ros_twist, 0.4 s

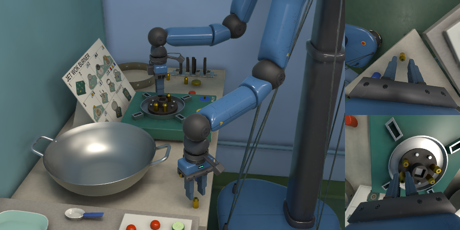R 496 -59 121, 0 0 -100, -24 97 0, 18. L 370 492 56, 0 0 -100, 85 53 0, 31. Base. Camera 409 1467 866, 2 -87 -49, -100 -1 -2

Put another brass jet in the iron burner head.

right_twist: {linear: {x: 0.002, y: 0.002, z: -0.006}, angular: {x: 0.00, y: 0.00, z: 0.00}}
right_gripper: {position: 0.000}
left_twist: {linear: {x: 0.000, y: 0.000, z: 0.000}, angular: {x: 0.00, y: 0.00, z: 0.00}}
left_gripper: {position: 0.031}
cmd_vel: {linear: {x: 0.000, y: 0.000}, angular: {z: 0.000}}
